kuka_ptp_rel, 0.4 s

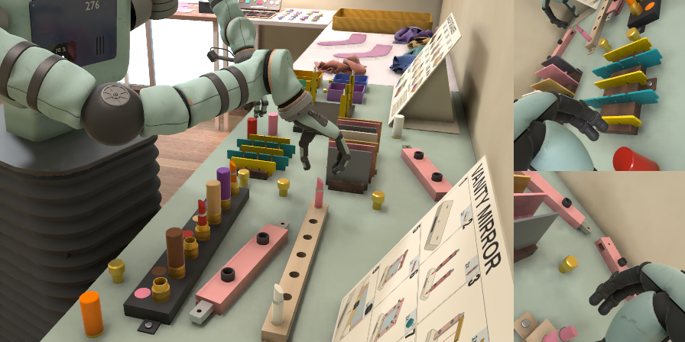R joints 77 -2 -57 65 54 -88 77, 525 184 108, 0 0 -100, 91 41 0, 39, tips 13 13 104, 20 65 105, 5 66 105. L joints 79 139 -131 135 -32 11 88, 207 432 87, 0 0 -100, -90 43 0, 49, tips 13 -8 104, 20 -70 106, 5 -70 105. Torso joints 221. Base. Camera 889 -613 513, -48 76 -43, 84 54 1

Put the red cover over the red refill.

R: PTP_REL {A1 0.28, A2 0.42, A3 -8.09, A4 -3.83, A5 -0.82, A6 8.90, A7 1.16}
R: GRIP(27.7)
R: SET_thumb({thumb_x 0.2, thumb_y 6.8, thumb_z 0.1})
R: SET_index({index_x 0.0, index_y -5.8, index_z 0.0})
R: SET_middle({middle_x 0.0, middle_y -7.5, middle_z 0.1})
L: PTP_REL {A1 -0.11, A2 0.10, A3 0.18, A4 0.05, A5 -0.03, A6 0.10, A7 0.02}
L: GRIP(49.3)
